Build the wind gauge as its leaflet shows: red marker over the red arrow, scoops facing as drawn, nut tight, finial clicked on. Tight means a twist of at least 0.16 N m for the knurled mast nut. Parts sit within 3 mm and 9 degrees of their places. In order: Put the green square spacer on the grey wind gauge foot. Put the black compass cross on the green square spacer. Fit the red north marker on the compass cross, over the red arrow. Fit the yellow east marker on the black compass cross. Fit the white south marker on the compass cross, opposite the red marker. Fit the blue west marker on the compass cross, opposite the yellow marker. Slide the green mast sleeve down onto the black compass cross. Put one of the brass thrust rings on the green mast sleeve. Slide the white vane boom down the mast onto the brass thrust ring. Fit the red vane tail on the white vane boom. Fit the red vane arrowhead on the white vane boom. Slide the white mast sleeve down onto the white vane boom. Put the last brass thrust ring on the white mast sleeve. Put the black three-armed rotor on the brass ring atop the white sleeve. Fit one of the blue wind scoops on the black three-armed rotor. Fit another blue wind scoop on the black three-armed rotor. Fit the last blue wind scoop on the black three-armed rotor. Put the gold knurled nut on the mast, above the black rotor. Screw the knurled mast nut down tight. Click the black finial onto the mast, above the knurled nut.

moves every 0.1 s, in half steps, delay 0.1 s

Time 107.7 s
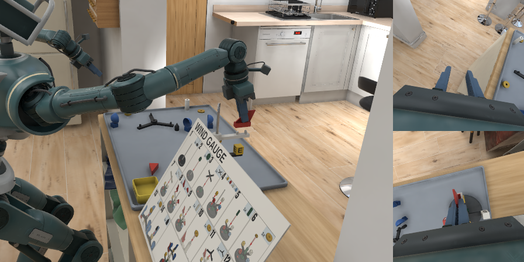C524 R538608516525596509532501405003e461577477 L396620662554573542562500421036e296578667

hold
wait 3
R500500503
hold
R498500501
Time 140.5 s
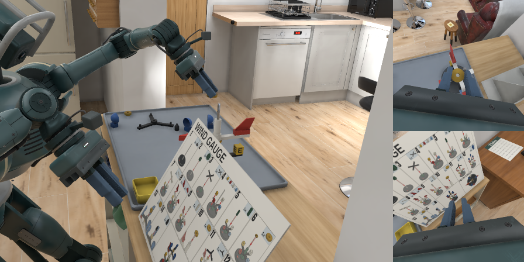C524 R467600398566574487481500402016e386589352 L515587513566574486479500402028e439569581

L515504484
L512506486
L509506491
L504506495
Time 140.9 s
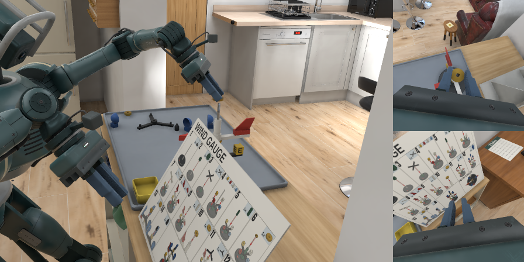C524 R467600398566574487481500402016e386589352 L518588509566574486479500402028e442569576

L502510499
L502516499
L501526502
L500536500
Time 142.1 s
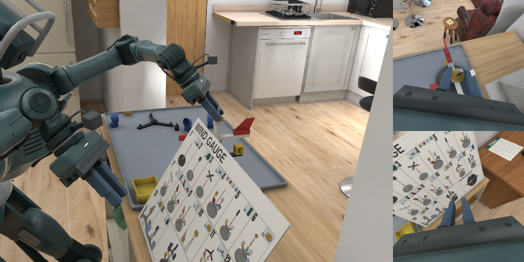C524 R467600398566574487481500402016e386589352 L519603508566574487479501402028e443574578

L500500500500500500516
hold
hold
hold
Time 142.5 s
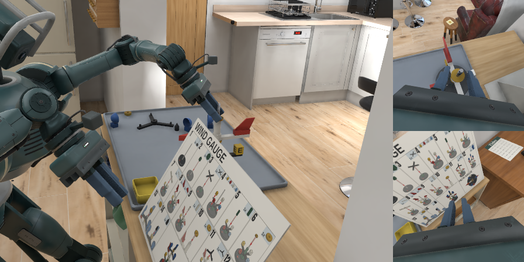C524 R467600398566574487481500402016e386589352 L519603508566574487479501402044e443574578

L491496501
L476492505
L465490513500502500494
L459494522500504500500
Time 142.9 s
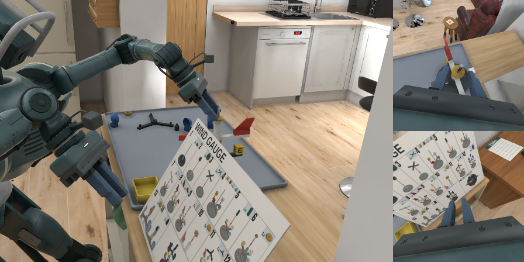C524 R467600398566574487481500402016e386589352 L516602509566574487479501402044e442573580

L456504542500504500500
L455516565500504500500
L454526580498506501500
L454532586498508501500
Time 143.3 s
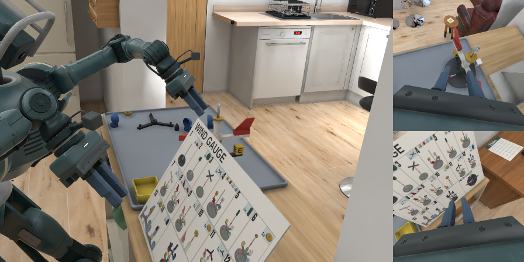C524 R467600398566574487481500402016e386589352 L506603520566574485476501403038e435576591

L452532587501508502500e424534575
L454532586501508502500e417536570
L455532585500510500500e411538562
L455534587500510500500
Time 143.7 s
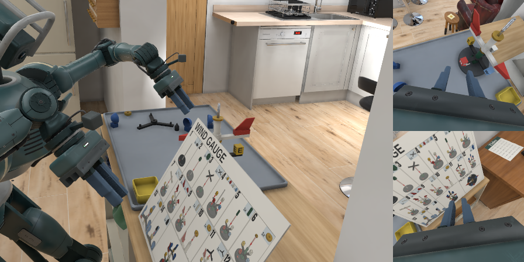C524 R467600398566574487481500402016e386589352 L496610539565574480470501405038e419584608

L453532589498510501500
L456532586498510501500
L455534587501508502500
L455532587501508502500
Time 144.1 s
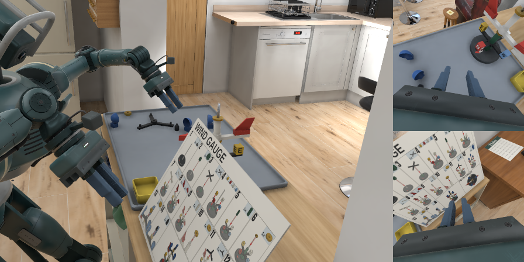C524 R467600398566574487481500402016e386589352 L486618558563573475463500407038e397594618

L453532589500510500500
L455532587500510500500
L455532587501508502500
L455532587501508502500e424530491
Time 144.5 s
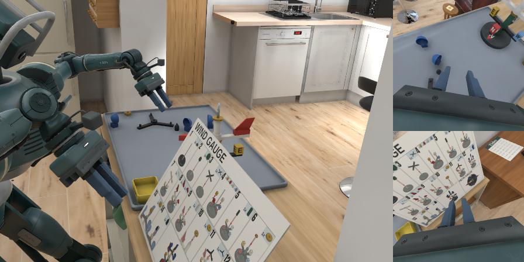C524 R467600398566574487481500402016e386589352 L476625578561573471457500410038e376601620

L456530582500506500500e439528487
L459528577500506500500e446524487
L467524564
L477516544500502500500
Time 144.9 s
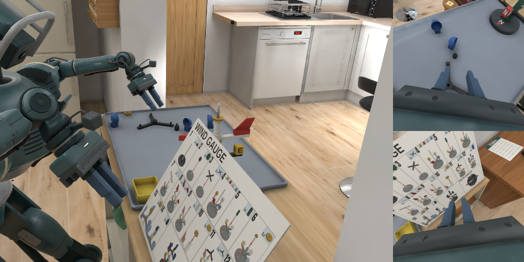C524 R467600398566574487481500402016e386589352 L466631595560573468452501412038e361607618

L488510524
L495504511501502502500
hold
L502500499500500500500
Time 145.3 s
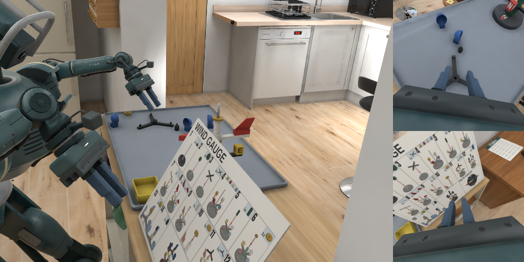C524 R467600398566574487481500402016e386589352 L464633600559574467451501413038e358608617

hold
L500500500
L500510500
L500528500
L499542498
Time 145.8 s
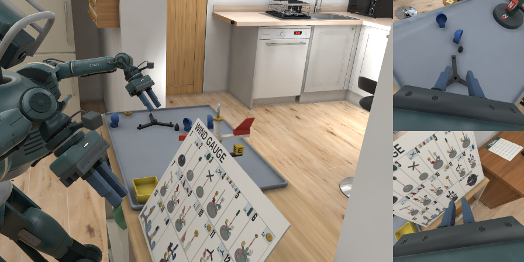C524 R467600398566574487481500402016e386589352 L464634600560573467451501413038e358608617

L499550498
L500546500e496506498
L501536502
L500522500
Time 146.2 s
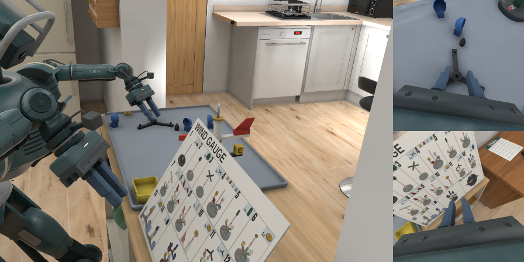C524 R467600398566574487481500402016e386589352 L464644600559574467451500413038e356609616

L500510500
hold
L500500500
L500500500500500500462
hold
